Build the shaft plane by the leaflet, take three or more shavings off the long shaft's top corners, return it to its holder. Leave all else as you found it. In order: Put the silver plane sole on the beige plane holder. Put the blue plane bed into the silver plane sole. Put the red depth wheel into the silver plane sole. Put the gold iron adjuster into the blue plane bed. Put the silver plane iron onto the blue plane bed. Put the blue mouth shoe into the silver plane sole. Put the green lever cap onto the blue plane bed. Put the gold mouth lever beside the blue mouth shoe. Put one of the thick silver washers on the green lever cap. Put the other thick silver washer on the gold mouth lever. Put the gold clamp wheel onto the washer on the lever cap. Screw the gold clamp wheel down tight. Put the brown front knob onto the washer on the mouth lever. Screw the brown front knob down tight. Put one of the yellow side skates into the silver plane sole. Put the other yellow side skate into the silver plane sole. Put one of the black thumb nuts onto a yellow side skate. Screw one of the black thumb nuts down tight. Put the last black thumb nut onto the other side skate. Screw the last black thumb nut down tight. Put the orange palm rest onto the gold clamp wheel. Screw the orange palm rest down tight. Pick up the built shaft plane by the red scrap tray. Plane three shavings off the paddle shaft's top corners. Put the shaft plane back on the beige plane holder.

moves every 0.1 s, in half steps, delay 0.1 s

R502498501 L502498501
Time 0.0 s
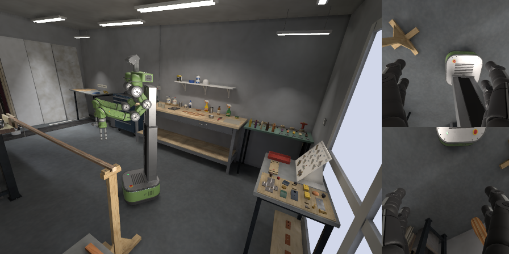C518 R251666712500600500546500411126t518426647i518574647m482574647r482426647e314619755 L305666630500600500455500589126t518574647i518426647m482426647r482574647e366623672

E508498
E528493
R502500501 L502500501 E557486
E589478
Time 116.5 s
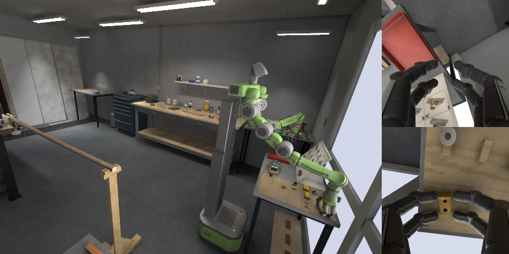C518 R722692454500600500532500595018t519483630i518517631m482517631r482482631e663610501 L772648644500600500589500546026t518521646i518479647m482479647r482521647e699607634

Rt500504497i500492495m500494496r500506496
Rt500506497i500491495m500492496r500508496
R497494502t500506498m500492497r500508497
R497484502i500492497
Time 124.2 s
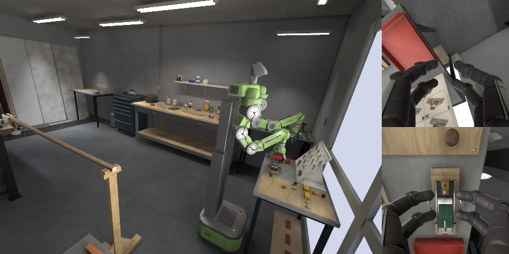C518 R697668565501600502412500548039t519472637i518528637m482528637r482472637e625630546 L772648644500600500589500546026t518521646i518479647m482479647r482521647e699607634

Ri500532502m500532502r500468502
Rt500483498i500516498m500516498r500484498
hold
hold
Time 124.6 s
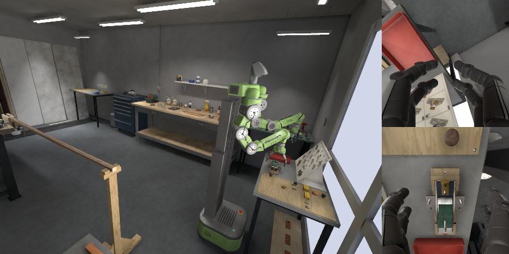C518 R697668565501600502412500548126t519430647i518572647m482572647r482428647e625630546 L772648644500600500589500546026t518521646i518479647m482479647r482521647e699607634

R498502473500488500500t500504500i500498500m500498500r500502500
R499504445500476500500t500513500i500492500m500492500r500508500
R496508421500466500500i500489500m500489500r500512500
R496510405499458498500t500510499i500490499m500490499r500510499
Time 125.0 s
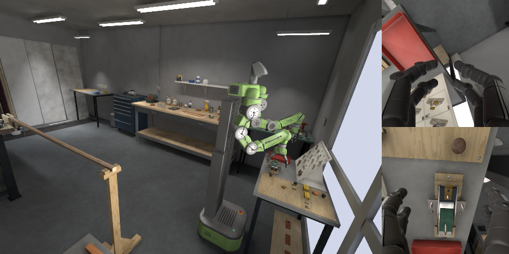C518 R697669560501600503408500540123t519432647i518571647m482571647r482429647e624630545 L772648644500600500589501546026t518521646i518479647m482479647r482521647e699607634

R498512400497456499500t500506499i500490499m500490499r500510499
R498512400497456499500t500505500i500489500m500489500r500510500e498486488 Le502502499
R498512400497456499500t500504500i500488500m500488500r500511500
R498510400496454498500t500505500i500488500m500488500r500512500
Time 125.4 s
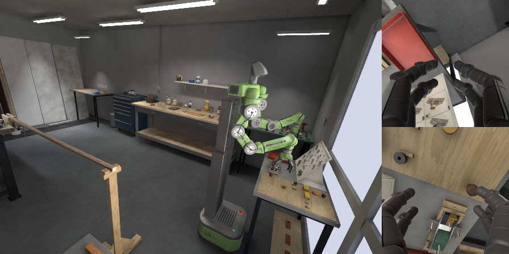C518 R697671538500600503400500508098t519443646i518557647m482557647r482443647e622628542 L772648644499600500589501546026t518521646i518479647m482479647r482521647e700608634

R498510400496454498500t500506500i500488500m500489500r500511500
R500510399497456499500t500507500i500488500m500488500r500512500
R500512399497456499500t500508500i500488500m500488500r500512500
R498512400497454499500t500509500i500488500m500488500r500512500
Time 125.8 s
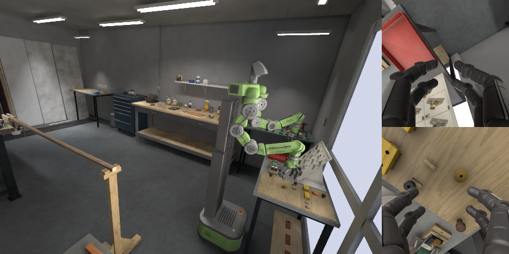C518 R697674516500600502403501474077t519450646i518543647m482543647r482456647e625626538 L772648644500600500589500546026t518521646i518479647m482479647r482521647e700608634

R498510400497454499500t500509500i500488500m500488500r500512500
R499510397497456499500t500509500i500488500m500488500r500512500
R500510399497456499500t500511500i500489500m500489500r500512500
R498510400497454499500t500512500i500495500m500495500r500506500
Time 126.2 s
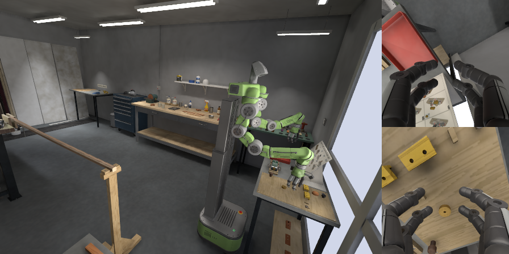C518 R697677494500600502418501443052t519461646i518529647m482529647r482470647e631624531 L772648644500600500589500546026t518521646i518479647m482479647r482521647e700608634

R498510400497454499500t500512500i500496500m500496500r500505500
R498510404497458499500t500505500
R499512427497466499500t500502499i500492498m500491498r500508498
R498514453499478498500t500502500i500499500m500499500r500501500
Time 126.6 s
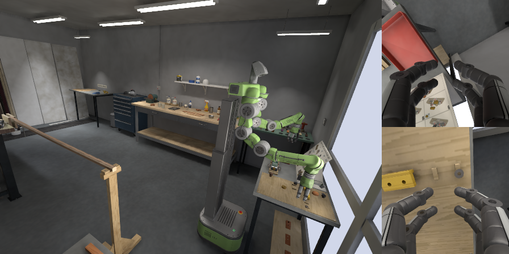C518 R697679472499600501441500419032t519474647i518522647m482523647r482478647e638620520 L772648644500600500589500546026t518521646i518479647m482479647r482521647e699608634

R499508478499490498500t500502500i500498500m500498500r500502500
Rt500506499i500494498m500494498r500506498
R498498501t500503500i500502500m500502500r500498500
hold
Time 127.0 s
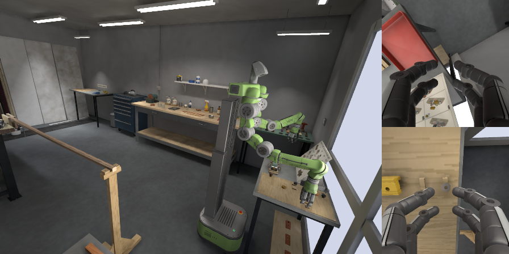C518 R698682465500600501450500413026t519476646i518518646m482519646r482482646e640619516 L772648644500600500589500546026t518521646i518479647m482479647r482521647e699608634

R498502501
R497514499
R496528500
R496530500
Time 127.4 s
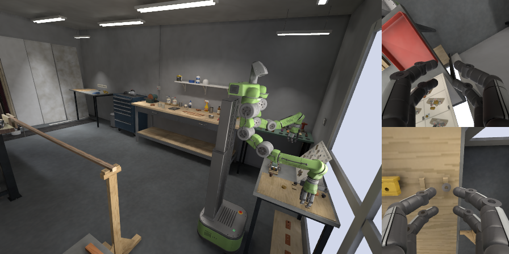C518 R698683465500600500450500413027t519478646i518521646m482521646r482479646e640620517 L772648644500600500589500546026t518521646i518479647m482479647r482521647e699608634

R498522501
R498510501
hold
hold
